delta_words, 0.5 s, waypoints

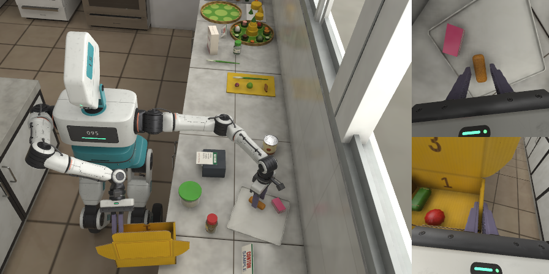R -283 1368 697, 7 60 -80, -100 1 -8, 9. L 306 1395 925, 0 100 0, -63 0 -78, 50. Base. Camera 1434, 4 73 68, 100 -5 0

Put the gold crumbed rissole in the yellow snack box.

R up 1 tipaway 0 close 9 L down 19 close 6 B500500500
